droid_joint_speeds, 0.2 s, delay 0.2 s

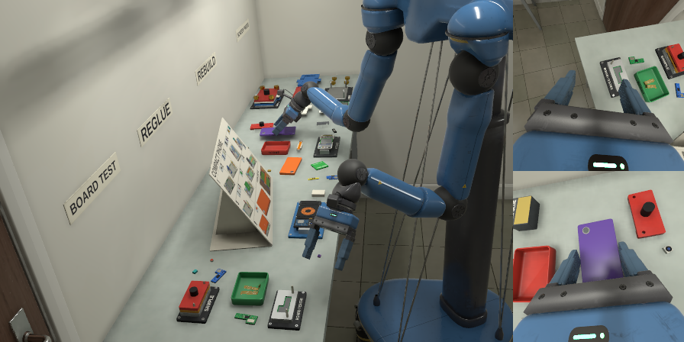R joints 80 20 81 36 -76 124, 302 -752 39, 63 -29 -72, -42 -91 0, 71. L joints -2 2 125 -25 -88 -151, 533 296 141, 58 41 -71, 58 -82 0, 80. Torso joints 635. Base. Camera 899 1255 937, -21 -86 -46, -95 29 -12

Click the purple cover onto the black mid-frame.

[-0.06, -0.13, 0.69, -0.01, -0.57, 0.19, 0.28, 0.00, 0.00, 0.00, 0.00, 0.00, 0.00, 0.15, 0.000, 0.000, 0.000, 0.00]
